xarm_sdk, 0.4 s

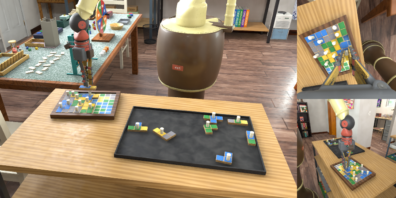R 536 -340 95, 0 0 -100, -100 -10 0, 11. Camera 1436 408 668, -78 -37 -51, -43 90 0
arm.set_servo_cartesian([536.1, -340.3, 95.4, -179.8, 0.3, -84.5])
arm.set_gripper_position(73)

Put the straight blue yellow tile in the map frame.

arm.set_servo_cartesian([528.9, -361.1, 91.8, -179.6, -0.1, -81.0])
arm.set_gripper_position(3)
